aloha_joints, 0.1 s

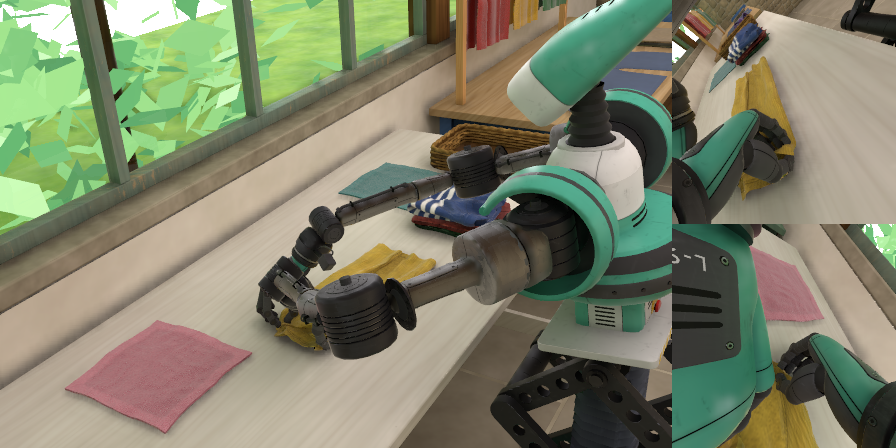R joints 78 -3 -85 54 59 -48 18, 587 164 16, 0 0 -100, 72 69 0, 6, tips 16 42 120, 21 61 123, 4 64 124, -12 65 122, -28 67 109. L joints 86 60 -99 96 119 -54 -71, 463 184 17, 0 -1 -100, 2 100 -1, 16, tips 16 -34 122, 21 -63 124, 4 -68 124, -13 -65 122, -28 -67 109. Torso joints 237. Base. Camera -250 1167 880, 51 -74 -45, -84 -54 -7
[1.503, 1.042, -1.720, 1.674, 2.077, -0.939, -1.239, 0.17, 0.016, -0.034, 0.122, 0.021, -0.063, 0.124, 0.004, -0.068, 0.124, -0.013, -0.065, 0.122, -0.028, -0.067, 0.109, 1.359, -0.055, -1.477, 0.937, 1.033, -0.837, 0.318, 0.06, 0.016, 0.042, 0.120, 0.021, 0.061, 0.123, 0.004, 0.064, 0.124, -0.012, 0.065, 0.122, -0.028, 0.067, 0.109, 0.237, 0.000, 0.000, 0.000]

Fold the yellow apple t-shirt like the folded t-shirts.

[1.503, 1.040, -1.722, 1.679, 2.072, -0.936, -1.231, 0.00, 0.017, -0.053, 0.115, 0.021, -0.051, 0.121, 0.004, -0.062, 0.123, -0.013, -0.063, 0.122, -0.028, -0.065, 0.109, 1.358, -0.047, -1.478, 0.951, 1.029, -0.839, 0.325, 0.00, 0.018, 0.054, 0.115, 0.020, 0.053, 0.121, 0.005, 0.059, 0.123, -0.012, 0.062, 0.122, -0.028, 0.063, 0.109, 0.237, 0.000, 0.000, 0.000]
